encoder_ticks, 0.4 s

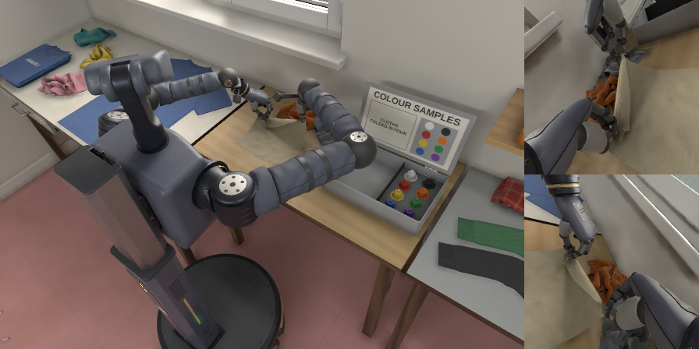R joints 88 31 -93 91 74 -52 25, 608 -47 117, 0 0 -100, 77 64 0, 0, tips 15 41 123, 16 55 124, 7 45 63, -10 43 56, -22 42 51. L joints 62 42 -66 95 68 -59 4, 589 135 59, 0 0 -100, -72 69 0, 0, tips 17 -49 120, 24 -56 124, 5 -55 124, -10 -43 56, -22 -41 51. Torso joints 601. Base. Camera -259 -649 1006, 47 47 -75, 61 -79 -11
3053,2406,995,3079,2885,1452,2335,0,15,41,123,16,55,124,7,45,63,-10,43,56,-22,42,51,2752,2526,1302,3127,2819,1373,2093,0,17,-49,120,24,-56,124,5,-55,124,-10,-43,56,-22,-41,51,601,0,0,2048

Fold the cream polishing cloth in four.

3056,2419,996,3115,2872,1443,2362,0,19,64,112,21,32,113,7,45,63,-10,43,56,-21,42,51,2750,2534,1304,3144,2814,1370,2106,0,18,-64,113,22,-46,120,5,-44,118,-11,-43,56,-21,-41,51,601,0,0,2048
